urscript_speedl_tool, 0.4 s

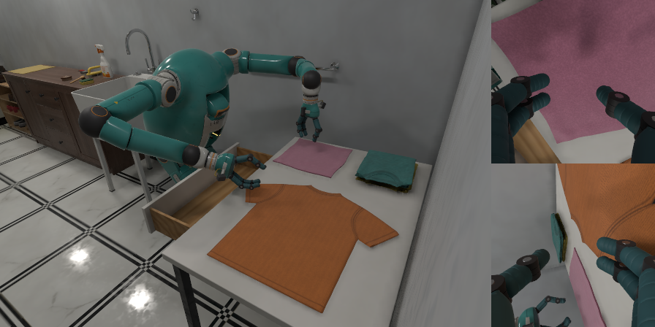R 10 541 858, 94 32 -11, -31 95 4, 50, tips 0 -34 146, 12 33 146, -12 33 146. L 233 548 1156, 0 100 -1, 52 -1 -85, 49, tips 0 34 146, 12 -33 146, -12 -33 146. Base. Camera 1408, -3 50 87, 100 6 0

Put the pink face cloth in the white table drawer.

speedl(in_tool([-0.056, -0.027, 0.083, -0.47, 0.10, 0.09]), a=5) # right
rq_move(153) # right
set_thumb([0.000, 0.000, 0.000]) # right
set_index([0.000, 0.000, 0.000]) # right
set_middle([0.000, 0.000, 0.000]) # right
speedl(in_tool([0.054, 0.010, -0.001, 0.00, 0.00, -0.36]), a=5) # left
rq_move(154) # left
set_thumb([0.000, 0.000, 0.000]) # left
set_index([0.000, 0.000, 0.000]) # left
set_middle([0.000, 0.000, 0.000]) # left
set_base([0.000, 0.000, 0.000])
